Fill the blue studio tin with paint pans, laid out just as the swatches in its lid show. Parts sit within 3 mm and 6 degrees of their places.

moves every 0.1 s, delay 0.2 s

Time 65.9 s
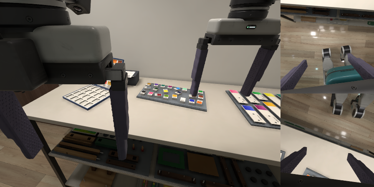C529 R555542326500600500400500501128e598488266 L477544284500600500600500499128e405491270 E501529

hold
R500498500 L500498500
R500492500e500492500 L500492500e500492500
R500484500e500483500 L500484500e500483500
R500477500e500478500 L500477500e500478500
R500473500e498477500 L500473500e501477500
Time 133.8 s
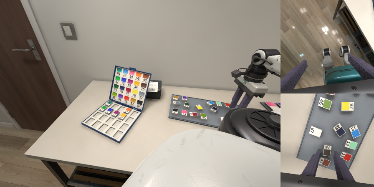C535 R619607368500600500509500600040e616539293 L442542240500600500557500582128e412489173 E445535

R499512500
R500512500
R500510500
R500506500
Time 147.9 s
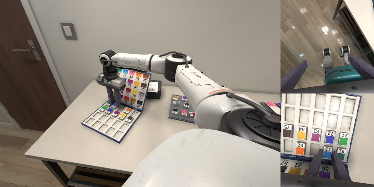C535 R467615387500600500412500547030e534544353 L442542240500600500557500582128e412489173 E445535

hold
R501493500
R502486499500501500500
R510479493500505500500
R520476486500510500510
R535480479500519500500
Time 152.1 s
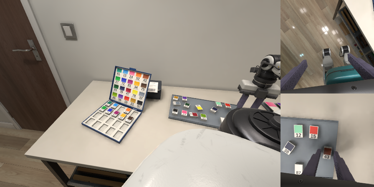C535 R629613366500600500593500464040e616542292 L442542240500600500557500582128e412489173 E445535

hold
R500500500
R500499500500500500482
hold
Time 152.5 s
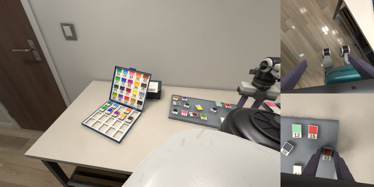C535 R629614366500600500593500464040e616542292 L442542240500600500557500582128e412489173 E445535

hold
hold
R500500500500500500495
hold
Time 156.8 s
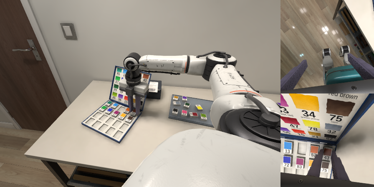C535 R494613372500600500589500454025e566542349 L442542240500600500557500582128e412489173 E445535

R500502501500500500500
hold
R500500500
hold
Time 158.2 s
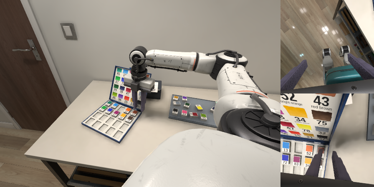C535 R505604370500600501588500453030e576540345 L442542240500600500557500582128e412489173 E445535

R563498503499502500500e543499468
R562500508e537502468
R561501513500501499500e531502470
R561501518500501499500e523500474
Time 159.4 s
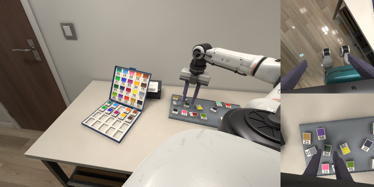C535 R567607386500600499586500448036e604538321 L442542240500600500557500582128e412489173 E445535

hold
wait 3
R499500500
hold
hold
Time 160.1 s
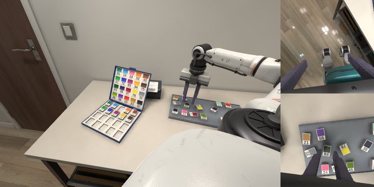C535 R567607386500600500585500448036e604538321 L442542240500600500557500582128e412489173 E445535

hold
R500505501
R500510501
R500513501500501500500
R500512501
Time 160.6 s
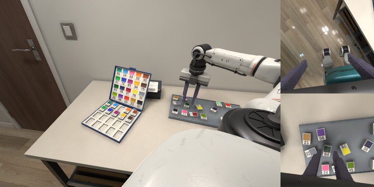C535 R567609386500600500586500448036e603538321 L442542240500600500557500582128e412489173 E445535

R500509500
R500505500
R501503500
hold
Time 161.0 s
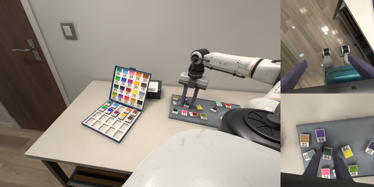C535 R566613386500600500585500447036e603538321 L442542240500600500557500582128e412489173 E445535

R500500500
R500499500500500500486e501504500
hold
R500500500
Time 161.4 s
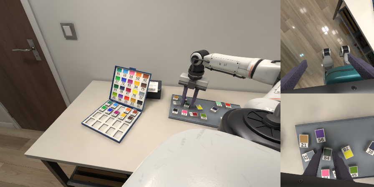C535 R567614386500600500585500447036e603539321 L442542240500600500557500582128e412489173 E445535

hold
R500500500500500500494
hold
hold
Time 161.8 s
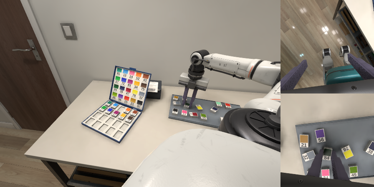C535 R567613386500600500585500447025e603539321 L442542240500600500557500582128e412489173 E445535

hold
R500494500
R499487499
R492482498
R483482495
R467485490500499500500
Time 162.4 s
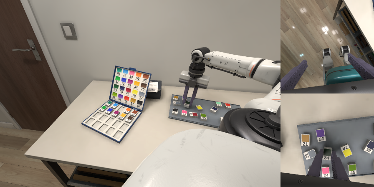C535 R565609386500600500585500447025e603539321 L442542240500600500557500582128e412489173 E445535

R453489484
R445493480
R442498478499499500500e484502520
R442500477e479504523
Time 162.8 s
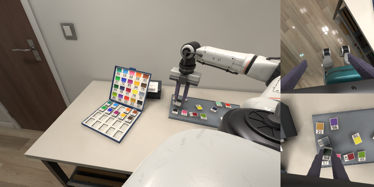C535 R547604380501600501585500448025e599538326 L442542240500600500557500582128e412489173 E445535

R442500477500499501500
R441500478500499501500
R441500479
R440500481499499501500
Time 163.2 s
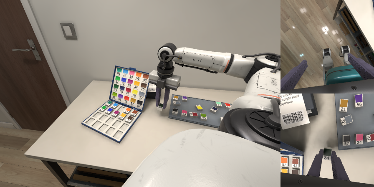C535 R521603370501600501586500450025e588539337 L442542240500600500557500582128e412489173 E445535

R440500483
R439500486500499500500
R438500490e445499521
R438500496500499501500e444498516
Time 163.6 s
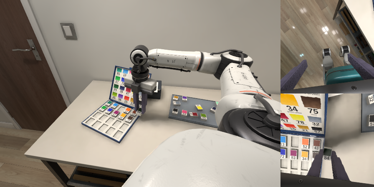C535 R495603362501600500587499451025e568540349 L442542240500600500557500582128e412488173 E445535

R438500501e442498512
R438501507500499501500
R439501513501499501500
R446505516501499501500
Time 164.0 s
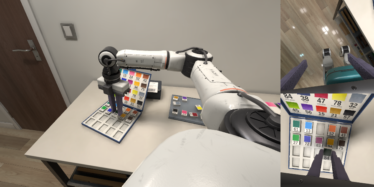C535 R468604362501600499588499452025e541540354 L442542240500600500557500582128e412489173 E445535

R454509518501499501500
R469511515
R483510510
R493506506
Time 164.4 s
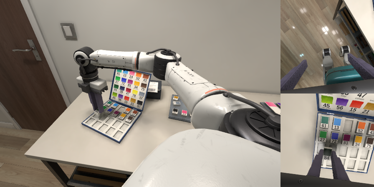C535 R448607369501600499588499453025e520541351 L442542240500600500557500582128e413489173 E445535

hold
hold
hold
hold
R501504501
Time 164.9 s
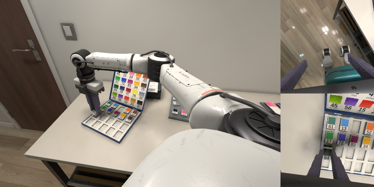C535 R446609370500600500588500453025e518542351 L442542240500600500557500582128e412489173 E445535

R501508501
R500511501
R500511500
R500509500
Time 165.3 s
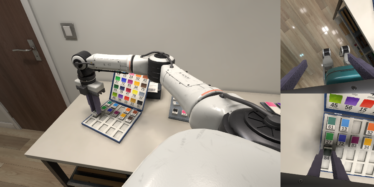C535 R446612370500600500588500453025e518543350 L442542240500600500557500582128e412489173 E445535

R500506500500499500510
R500504500500499500505
hold
hold
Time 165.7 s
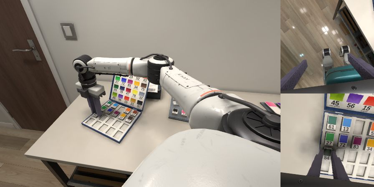C535 R446615370500600500589500454025e518544350 L442542240500600500557500582128e412489173 E445535

hold
hold
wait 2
R501493500
R503485500
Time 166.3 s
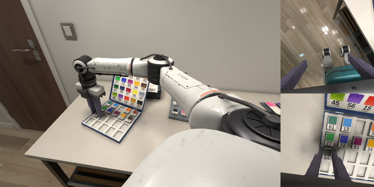C535 R446615370500600500589500454030e518544350 L442542240500600500557500582128e412489173 E445535

R512478499500501500500
R525476497500502500510
R541480495500503500500
R554487493500503500500
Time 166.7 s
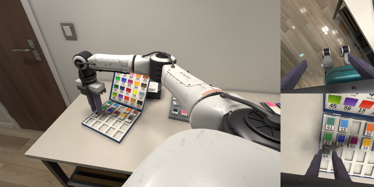C535 R450608370500600500588500453030e525541352 L442542240500600500557500582128e413489173 E445535

R560494493499504500500
R562499494499505499500
R563501496499505499500
R563501497499504499500
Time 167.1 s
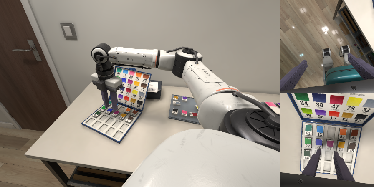C535 R473603367499600501585501448040e550540353 L442542240500600500557500582128e412489173 E445535

R563500497499504499500
R562500498499504499500
R562501500499504499500
R563501501499504499500
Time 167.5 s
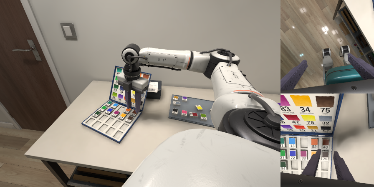C535 R500603366499600501582501442040e576540345 L442542240500600500557500582128e412489173 E445535

R562500502500505499500e546500466
R562500503500505500500e541502464
R562500504499504500500e536503462
R562500505499504499500e531501463
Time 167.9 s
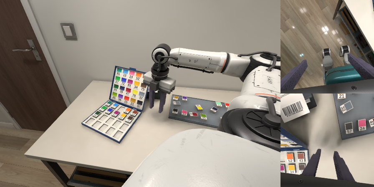C535 R527602366500600501577501437040e596539329 L442542240500600500557500582128e412488173 E445535

R561500506500505499500e525500465
R561500507500505499500e521500467
R562500508500504499500e516500470
R562500510500504499500e513500474
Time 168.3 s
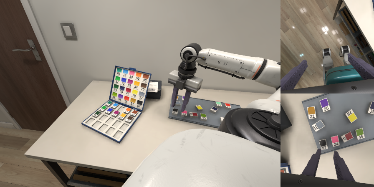C535 R554603369499600500573500432040e608540313 L442542240500600500557500582128e412489173 E445535

R561500511500504499500e509499480
R560502511500504499500e506499485
R555506511500504499500e504500490
R548509510501504499500e503501495
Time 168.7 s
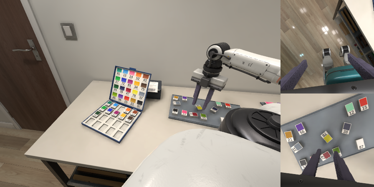C535 R581603373499600499569500427040e612540304 L442542240500600500557500582128e412489173 E445535

R533509508501503499500e500502497
R519508505
R507505503500501499500
hold
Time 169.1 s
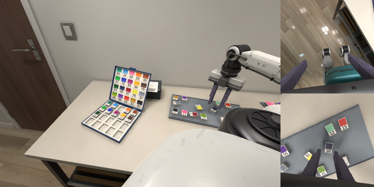C535 R599606377500600500565500424040e613540303 L442542240500600500557500582128e412489173 E445535

hold
R500500500
R500501500
R499505500
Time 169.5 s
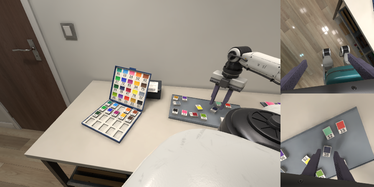C535 R600607377500600500564499424040e613540303 L442542240500600500557500582128e412489173 E445535

R499510500
R499512500
R499512500
R500509500
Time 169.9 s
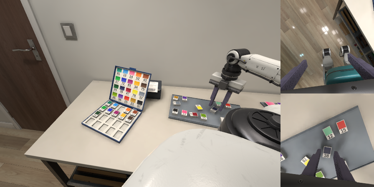C535 R600611377501600500564499424040e613541303 L442542240500600500557500582128e412489173 E445535

R500506500
hold
hold
R500500501500501500482
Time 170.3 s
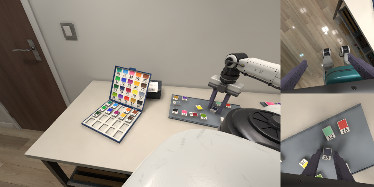C535 R600614377501600500564499424040e613541303 L442542240500600500557500582128e412489173 E445535

hold
R500500500
hold
hold
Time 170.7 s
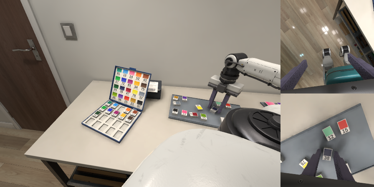C535 R600614377501600500564499423040e613541303 L442542240500600500557500582128e412489173 E445535

hold
R500500500500500500495
R500500500500500500495
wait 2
R500493500
R499485500
R491481499500499500500e500498500
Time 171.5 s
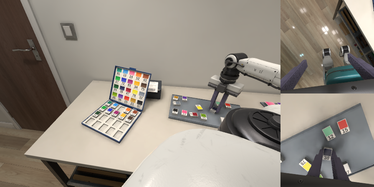C535 R600613377501600500564499423025e613541303 L442542240500600500557500582128e412489173 E445535

R480482498e500499500
R463485497500498500500e498499506
R448489496500496500500e496498512
R439495495499495500500e493499517
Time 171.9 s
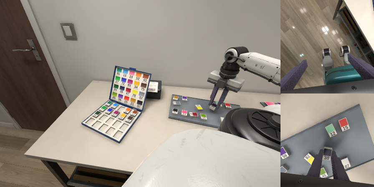C535 R594606377501600500565500424025e612540304 L442542240500600500557500582128e412489173 E445535

R437499495499496501500e490500522
R436500495500496501500e487500526
R435500494500495501500e483500529
R435500494500494501500e479500532
